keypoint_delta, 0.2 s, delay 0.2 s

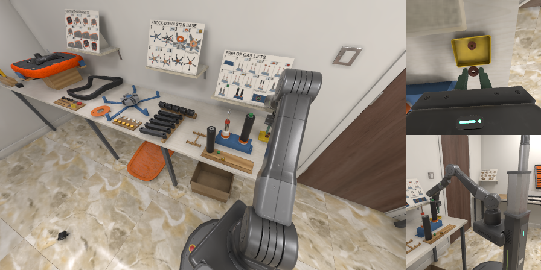R 438 655 659, 0 100 0, 91 0 -42, 25. Base. Camera 744, 0 72 70, 100 0 0

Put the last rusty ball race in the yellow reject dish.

R508517501510501507499501512
